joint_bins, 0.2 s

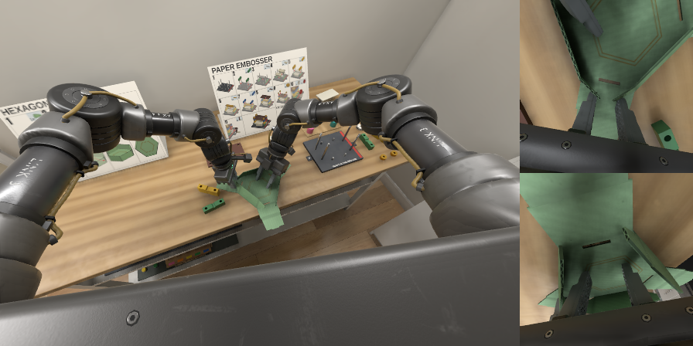R joints 78 14 -116 72 -49 26 20, 490 -75 17, -33 38 -86, -75 -66 0, 44. L joints 82 6 -119 81 -51 2 58, 502 38 18, -5 -16 -98, -95 31 0, 27. Torso joints 858. Base. Camera 117 -9 680, 53 -7 -85, -14 -99 0

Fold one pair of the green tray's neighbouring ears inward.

128 128 128 128 128 128 128 101 128 127 128 129 128 127 129 52 128 128 128 128
